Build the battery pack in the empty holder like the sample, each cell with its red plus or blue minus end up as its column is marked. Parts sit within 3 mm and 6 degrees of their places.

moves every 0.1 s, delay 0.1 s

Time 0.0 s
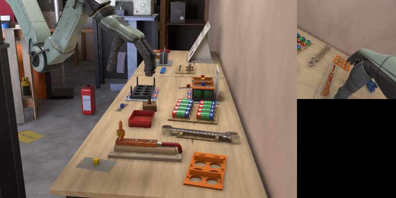C518 R482555506500600500594500466115t519487648i527625649m505626650r484626645e405556555

hold
Rm500498500
Ri497500500m500477498r500488501
Ri495500500m501448482r500451492
Ri493500499m502437455r502431465
Rm502456451r503443438
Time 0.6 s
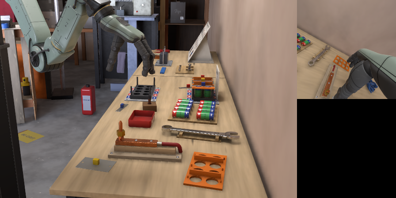C518 R482556506500600500594500466098t519487648i523624649m506583638r483589642e405556555

Rm502482466r504475447
Rm501496487r501495472
Rm500498492
Rm500500494
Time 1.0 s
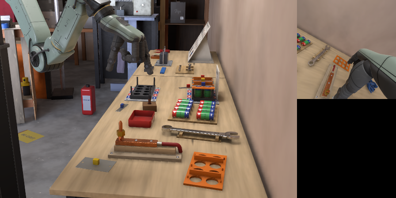C518 R482555506500600500594500466081t520487647i520621650m508553593r487548581e405556555

Rm500500496 B504500499
B514500497
B527500494
B538500492
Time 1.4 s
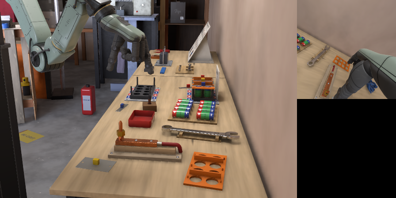C518 R484555505501600500594499466081t520487647i520621650m508553590r487548580e410556552

B546500490
B551499489
B552499488
B548500491
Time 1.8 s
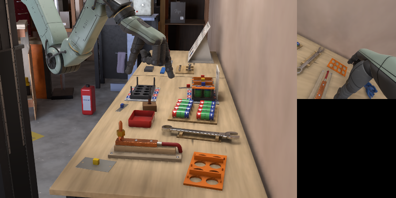C518 R502556493500600500593500463081t520487647i520621650m508553590r487548580e429556543

B541500493
B532500492
B520500494
hold
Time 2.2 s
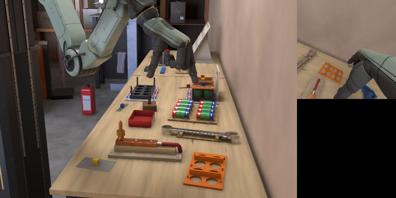C518 R516556483500600500592500461081t520487647i520621650m508553590r487548580e441556536

hold
hold
hold
hold
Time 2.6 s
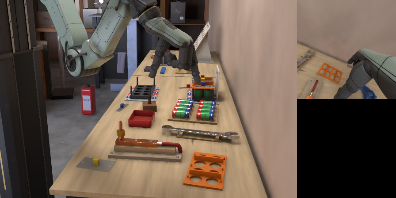C518 R514555483500600500592500461081t520487647i520621650m508553590r487548580e441556536

hold
hold
hold
hold
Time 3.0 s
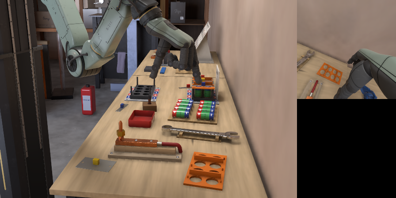C518 R515556483500600500592500461081t520487647i520621650m508553590r487548580e441556536

hold
R503498506501496500500t500502500i500498500
R505497515501492500500t500506501i500495500
R508501527502485499500t500508501i500493500
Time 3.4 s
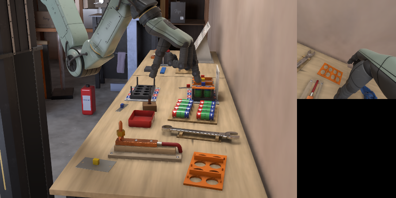C518 R516555486500600501594500466075t520490648i520615651m508553590r487548580e442556536

R511506539503479499500t500510501i500495499
R514510546504475499500t500510500
R516513549504473499500t500510500i500495499
R515515550504473499500t500510500i500493500
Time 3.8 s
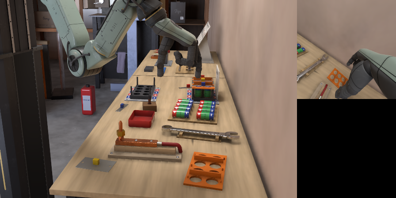C518 R523559505500600505600500502058t520503649i520608650m508553590r487548580e443557540

R514516550505473499500t500511500i500491500
R513516550505472499500t500511500i500490500
R512516551505472498500t500510500i500490500
R510517551505473498500t500510500i500490500
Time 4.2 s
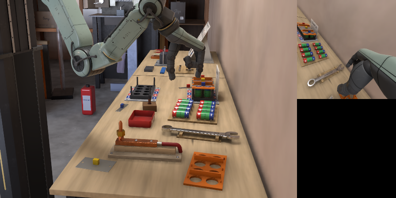C518 R528565524499599510593497537041t520515649i520597650m508553590r487548580e446558545

R509518552505473499500t500509500i500494500
R508518553505473499500t500507500i500494500
R507519552504473499500t500502500i500495500
R506520552504473498500t500499500i500498500
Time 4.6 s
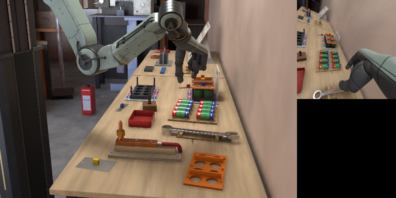C518 R532574550494599515566492575026t520525649i520588650m508552589r487548580e450557551

R506519552505474498500t500505499i500493499m500500499r500500498
R505518549505476499500t500502500i500499500m500500501r500500499
R504516544504478499500m500500501
R503512533503483499500i499502500r500500501
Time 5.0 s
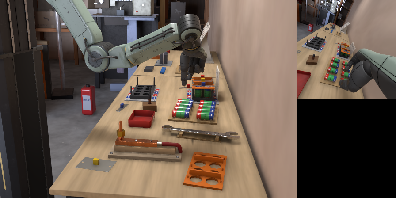C518 R535581569490598518538487592022t520527649i520585650m508552590r487548579e457555557

R502508522502489499500
R501503510501495499500
hold
hold
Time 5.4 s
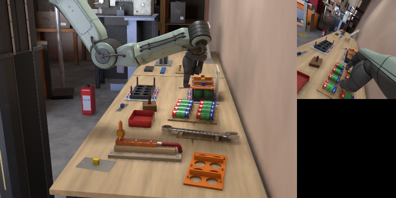C518 R536584577489598519524484596024t520526649i520586650m508552590r487548580e459554559

R500500500
hold
R500504501e501504500
R500512500e501511500
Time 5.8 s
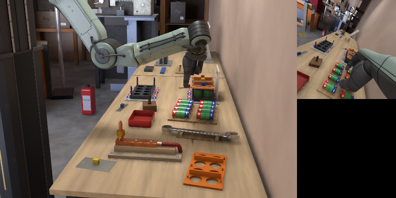C518 R536584577489598519524484596024t520526649i520586650m508552590r487548580e459554559

R500519500e500518500
R500524500e500521500
R500525500e500521500
R500522500e500520500
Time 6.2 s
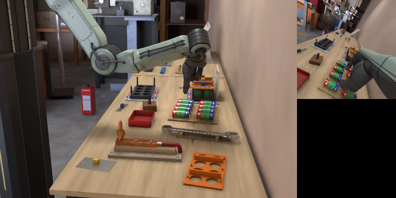C518 R536593578489598519524484596024t520526649i520586650m508552590r487548580e459563559

R499519500e501519500
R499518500e500519500
R500519499e501519500
R500519500e501519500
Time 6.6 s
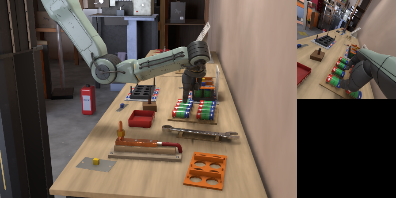C518 R535602578489598519524484596024t520526649i520586650m508552590r487548580e459572559

R500517500e501519500
R500513500e502518500
R500506500e502512500
hold
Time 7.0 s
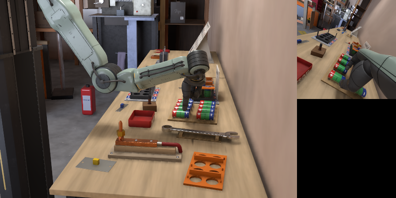C518 R535609577489598519524484596024t520526649i520586650m508552590r487548580e459579559

hold
hold
hold
R502504499500499500500
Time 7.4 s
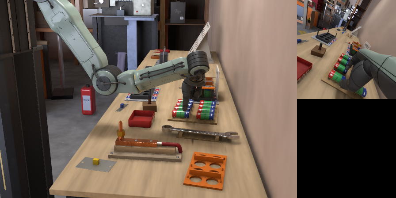C518 R535608578489598519524484596024t520526649i520586650m508552590r487548580e459579559

R503506498
R502505498500499501500
R501504499
R501502500
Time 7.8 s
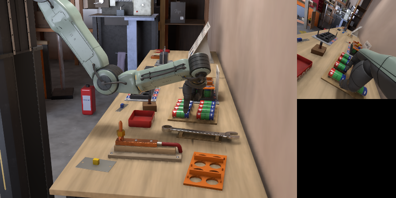C518 R536611577488597519523484596024t520526649i520586650m508552590r487548580e460578559

hold
hold
R500509500500500499500
R501517500
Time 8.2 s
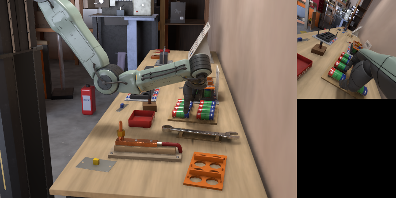C518 R537612577488598519523484596024t520526649i520586650m508552590r487548580e460578559

R500518500
R500513500
R499507500
R500502500500501499500
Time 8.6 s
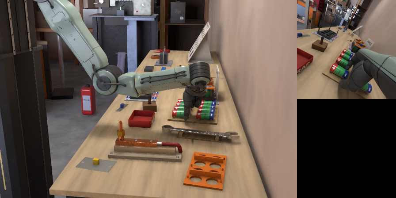C518 R537618577488598519523484596024t520526649i520586650m508552590r487548580e459579559

hold
R500500500500500500500
hold
hold
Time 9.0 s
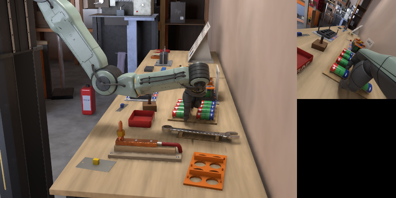C518 R537618577489598519523484596024t520526649i520586650m508552590r487548580e459579559

R500499501t500503500i500498500
R500499502t500506500i501494500
R500500502
R500500502t500505500i501494500
Rt500505500i500494500
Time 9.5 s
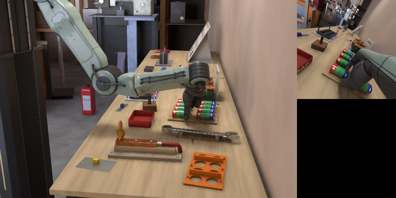C518 R537618578489598519523484596016t520532649i520581650m508552590r487548580e459579559

Rt500503499i500496499m500500499
Rt500510497i501489497m500500497r500501497
R500499500t502518494i503482494m500499496r500500496
R501492500t502521494i503481494m500500496
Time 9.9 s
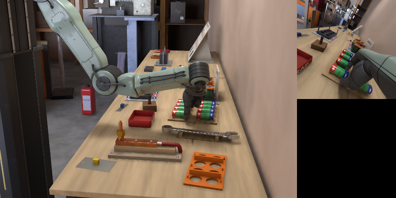C518 R537618578489598519523484596014t520533649i520579650m508552588r487549578e459579559

R500483502500500499500t502521494i503480494m500500496r500500497
R499474513500498495500m500500496r500500497
R498470526500496491500i503481494m500500496r500500497
R498470541499493486500m500500496r500500497
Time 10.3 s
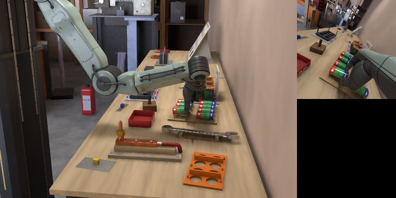C518 R537608583496598518519483597012t519534648i521578650m508552582r487548573e458580562

R497474552499491482500m500500496r500501497
R496480558500491479500
R495483559500490478500m500501497r500501497
R491485560500490478500
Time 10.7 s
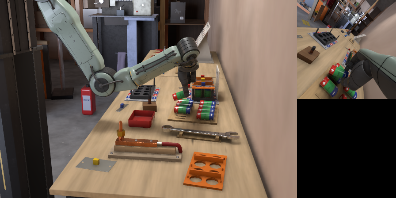C518 R537598608524596517500483598012t519534648i521578650m508553578r487549570e451585572

R487487559501490477500
R481490558502490476500m500501499r500502499
R475491556502490476500
R469493553503491477500
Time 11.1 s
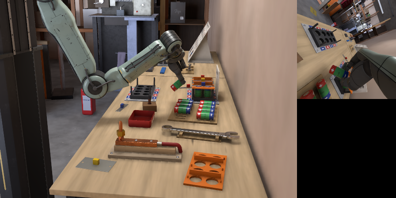C518 R532593631549584521482486597013t519534648i521578650m508554576r487551568e438590580

R464495550504491477500
R460497546505491477500
R457498543505491478500
R457500541505491479500
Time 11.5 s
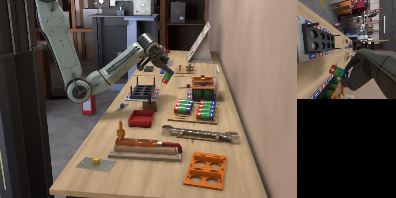C518 R518590654572562533465491593013t519534648i521578650m508554576r487552568e418595580

R459500538505492480500
R467501530504493483500
R475502522503495488500
R484502515502496492500
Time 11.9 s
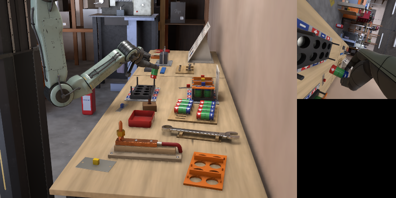C518 R502589669582539543454498589013t519534648i521578650m508554576r487552568e405596575

R491502510501497495500
R495502506501498497500
R496502503
R498502501
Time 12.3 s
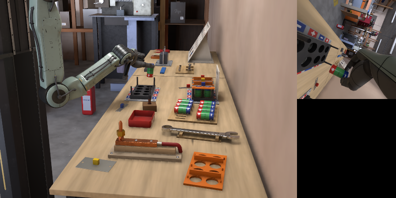C518 R498589674583532546451500587013t519534648i521578650m508554576r487552568e403596574

hold
R500501500
hold
hold
